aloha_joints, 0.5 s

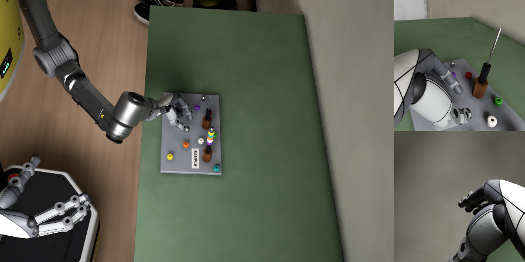R joints -8 37 65 130 -80 68 -107, 362 -419 558, 54 84 7, 84 -54 -4, 104, tips 9 -10 133, 25 112 135, 7 113 135, -11 113 131. L joints 7 4 -42 94 -45 -91 138, 561 135 49, 64 -8 -76, -12 -99 0, 15, tips 15 -29 134, 16 -72 135, 7 -47 80, -11 -43 72. Torso joints 828. Base. Camera 586 -930 1444, 0 60 -80, 99 11 9
[0.118, 0.067, -0.730, 1.643, -0.790, -1.590, 2.405, 0.14, 0.015, -0.029, 0.134, 0.016, -0.072, 0.135, 0.007, -0.047, 0.080, -0.011, -0.043, 0.072, -0.146, 0.642, 1.142, 2.265, -1.402, 1.183, -1.863, 1.00, 0.009, -0.010, 0.133, 0.025, 0.112, 0.135, 0.007, 0.113, 0.135, -0.011, 0.113, 0.131, 0.828, 0.000, 0.000, 0.000]

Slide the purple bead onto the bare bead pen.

[0.102, 0.110, -0.642, 1.673, -0.768, -1.631, 2.428, 0.14, 0.015, -0.028, 0.134, 0.016, -0.073, 0.135, 0.007, -0.047, 0.081, -0.011, -0.043, 0.072, -0.146, 0.643, 1.142, 2.266, -1.403, 1.183, -1.861, 1.00, 0.009, -0.010, 0.133, 0.025, 0.112, 0.135, 0.007, 0.113, 0.135, -0.011, 0.113, 0.131, 0.827, 0.000, 0.000, 0.000]
